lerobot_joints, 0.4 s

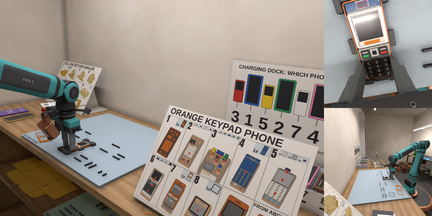R joints -14 -18 130 0 66 -163, 445 94 36, 3 1 -100, -5 -100 -1, 39. Base. Camera -113 -776 496, 77 57 -28, 61 -79 5
{"j1.pos": -13.6, "j2.pos": -18.0, "j3.pos": 129.5, "j4.pos": 0.2, "j5.pos": 66.4, "j6.pos": -163.3, "grip.pos": 36, "forward.pos": 0.0, "left.pos": 0.0, "turn_left.pos": 0.0}

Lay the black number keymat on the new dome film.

{"j1.pos": -13.9, "j2.pos": -17.4, "j3.pos": 129.2, "j4.pos": -0.3, "j5.pos": 67.4, "j6.pos": -162.9, "grip.pos": 49, "forward.pos": 0.1, "left.pos": 0.0, "turn_left.pos": 0.0}
